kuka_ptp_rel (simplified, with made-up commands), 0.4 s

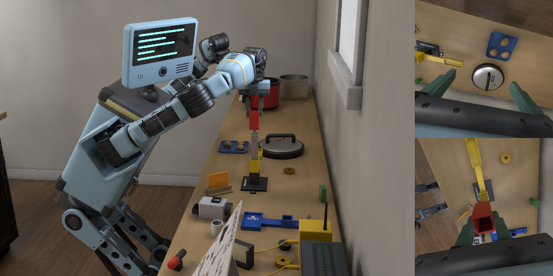R joints 152 3 -91 58 116 -106 149, 534 0 296, 0 -1 -100, 100 0 0, 35. L joints 160 63 -84 113 -65 112 -124, 403 318 309, 21 -1 -98, -1 100 -1, 110. Torso joints 345. Base. Camera 650 -1683 792, -16 93 -33, 99 16 -3

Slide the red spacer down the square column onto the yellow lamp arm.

R: PTP_REL {A1 -0.75, A2 1.08, A3 -1.87, A4 2.96, A5 0.65, A6 2.66, A7 1.38}
R: GRIP(24.0)
L: PTP_REL {A1 0.12, A2 -0.04, A3 0.06, A4 -0.08, A5 0.07, A6 0.11, A7 0.01}
SET_torso({t1 -0.8})
